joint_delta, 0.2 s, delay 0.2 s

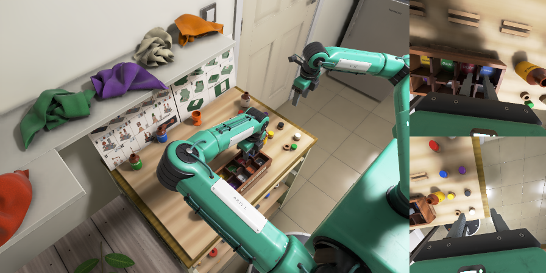R joints 90 67 -76 117 -84 102 -129, 494 -343 190, 0 1 -100, 0 -100 -1, 60. L joints 106 9 -112 102 103 -68 87, 497 -48 75, 0 0 -100, 0 -100 0, 26. Torso joints 555. Base. Camera 163 466 953, 47 -40 -79, -68 -74 -3

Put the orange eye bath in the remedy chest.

R496382473429435457538500 L552543543502546441458515 B500500500
